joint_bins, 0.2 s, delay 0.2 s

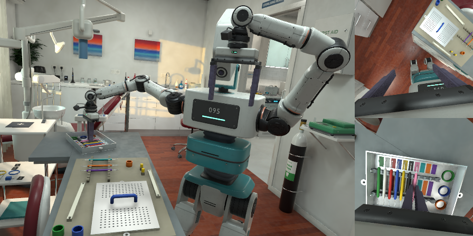R joints 59 116 -85 75 -71 71 -23, 142 -743 27, 0 -1 -100, -35 -94 0, 7. L joints 156 27 -103 95 -31 104 -112, 287 103 400, 0 0 -100, 0 -100 0, 128. Torso joints 368. Base. Camera 1075 347 497, -85 -48 -21, -50 86 9

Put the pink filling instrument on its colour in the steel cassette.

128 129 128 129 128 128 129 45 128 128 128 128 128 128 128 255 128 128 128 128
